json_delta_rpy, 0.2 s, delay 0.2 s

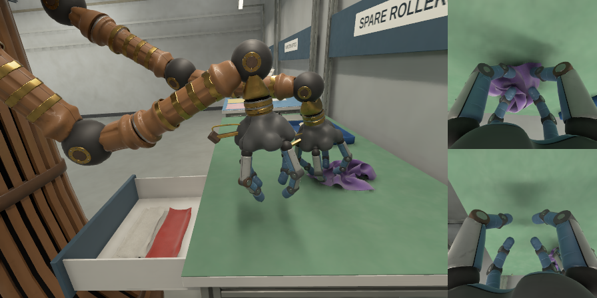R 721 -120 907, 14 0 -99, 71 70 10, 64, tips 0 -42 179, 42 0 179, 0 42 179, -42 0 179. L 914 77 844, 27 14 -95, -88 44 -19, 49, tips 0 35 177, 33 0 177, 0 -34 177, -33 0 177. Base. Camera 660 -610 1186, -9 93 -34, 100 7 -7

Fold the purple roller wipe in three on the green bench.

{"right": {"position": {"x": -0.1, "y": 0.3, "z": 0.2}}, "left": {"position": {"x": -1.0, "y": -1.0, "z": -0.5}, "grip": 0.23, "middle": {"middle_x": 0.0, "middle_y": 1.1, "middle_z": 0.1}, "ring": {"ring_x": 1.6, "ring_y": 0.0, "ring_z": 0.0}}}
